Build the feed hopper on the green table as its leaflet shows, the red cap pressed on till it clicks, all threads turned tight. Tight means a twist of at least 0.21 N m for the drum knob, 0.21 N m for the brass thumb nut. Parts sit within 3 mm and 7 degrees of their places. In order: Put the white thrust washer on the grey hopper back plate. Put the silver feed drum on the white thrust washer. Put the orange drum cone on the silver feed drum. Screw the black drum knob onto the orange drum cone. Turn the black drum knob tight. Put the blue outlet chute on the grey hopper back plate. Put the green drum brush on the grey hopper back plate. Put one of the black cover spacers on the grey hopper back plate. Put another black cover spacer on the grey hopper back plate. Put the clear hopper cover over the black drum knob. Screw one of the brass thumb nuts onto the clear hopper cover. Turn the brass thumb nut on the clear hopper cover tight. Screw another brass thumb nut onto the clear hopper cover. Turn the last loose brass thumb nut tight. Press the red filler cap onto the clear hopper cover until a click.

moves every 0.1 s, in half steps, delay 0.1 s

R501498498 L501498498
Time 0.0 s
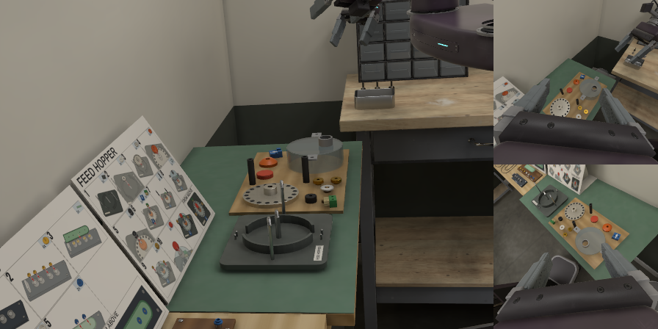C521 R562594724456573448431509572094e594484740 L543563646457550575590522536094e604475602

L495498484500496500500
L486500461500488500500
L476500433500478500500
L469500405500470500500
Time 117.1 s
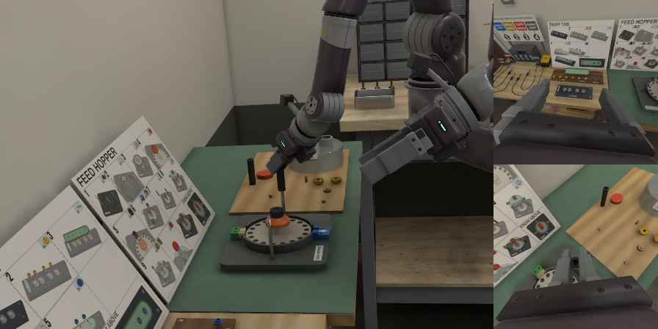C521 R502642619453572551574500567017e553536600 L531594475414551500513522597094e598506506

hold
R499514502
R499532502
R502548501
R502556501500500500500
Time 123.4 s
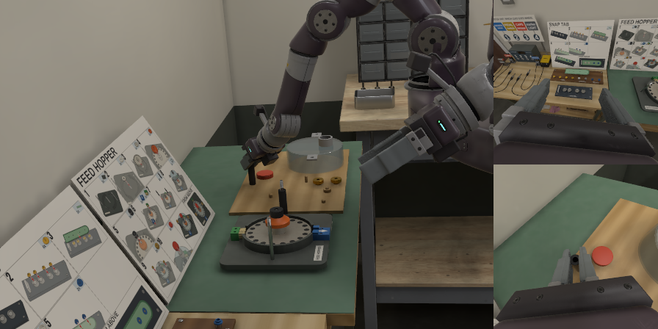C521 R485662684457564564582499557017e540562637 L531594475414551500513522597094e598506507

R503456499
R503448484500498500500
R504454463500492500500
R501464433500484500500
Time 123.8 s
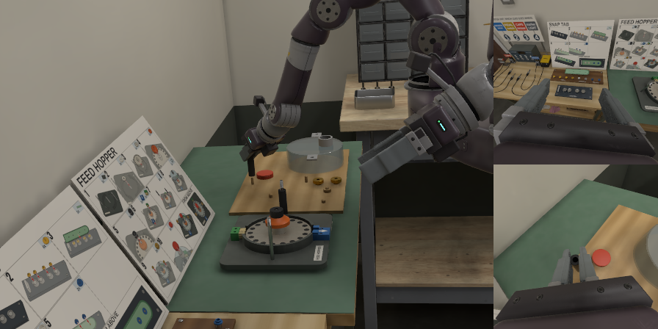C521 R486653680455564563581499559017e542554635 L531594475414551500513522597094e598506507

R502472406500478500500
R504478389500476500500
R504478383498474499500
R504478381498472499500
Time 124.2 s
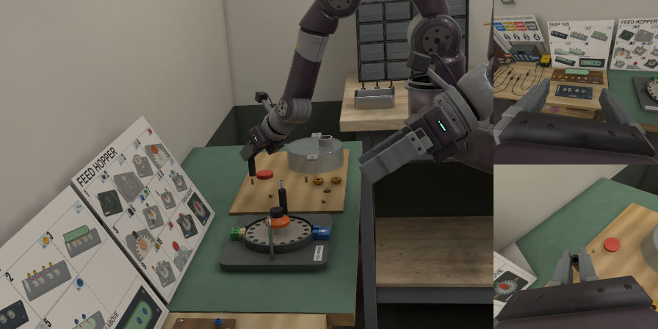C521 R486647659445564555570499571017e546547625 L531594475414551500513522597094e598506507

R505478379498470499500
R505480379500470500500
R505478379500472500500
R504478381498472499500
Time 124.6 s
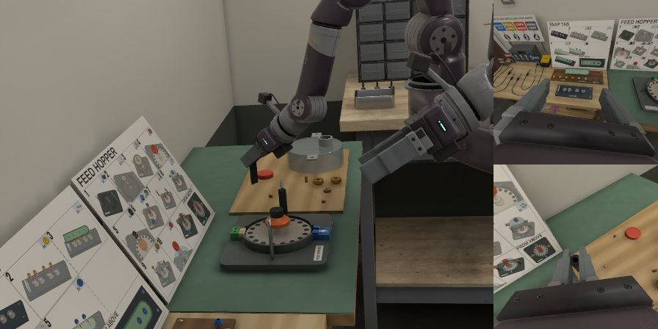C521 R487643634436563543555499584017e551542614 L531594475414551500513522597094e598506507

R505478379498472499500
R505478379500472500500
R505478379500472500500
R505478379498470499500
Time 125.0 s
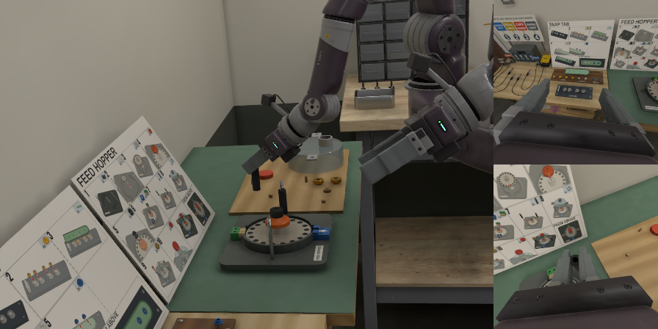C521 R487639613429563532540498592017e554539606 L531594475414551500513522597094e598506507

R507478378498470499500
R507478378498470499500
R507478380498472499500
R506478388500474500500
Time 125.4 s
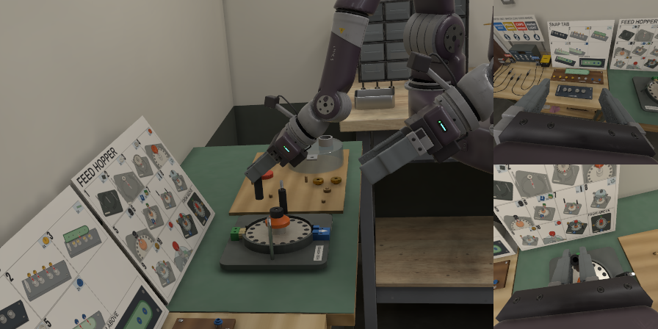C521 R488634585424564515519499598017e559536595 L531594475414551500513522597094e598506507

R506482401500476500500
R505494430498482499500
R504504457498488499500
R502508482
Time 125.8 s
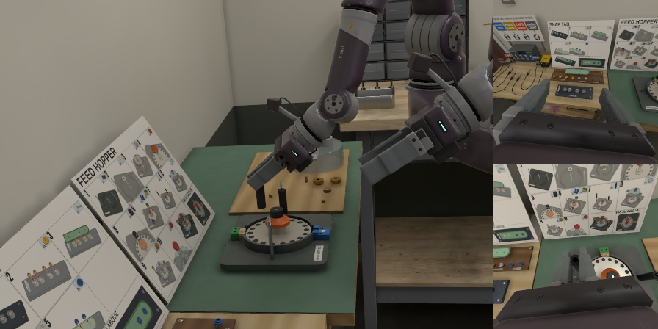C521 R489632569423564506506499600017e560536590 L531594474414551500513522597094e598506507

R501506496
hold
hold
hold
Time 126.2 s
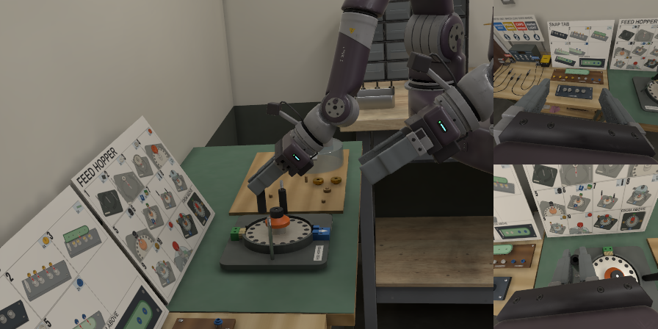C521 R489633569423564505505499600017e560537590 L531594475414551500513522597094e598506507

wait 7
R512500496
R521502488
R519506487
R508512494498500499500
R503516499
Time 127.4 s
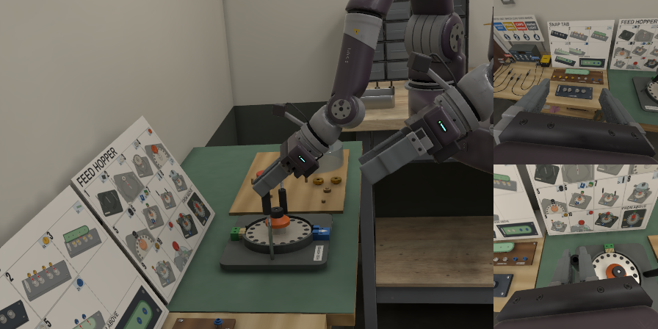C521 R491634567423564505505499600017e561537588 L531594475414551500513522597094e598506507

R502516501
R501516503
R501518503
R501518503
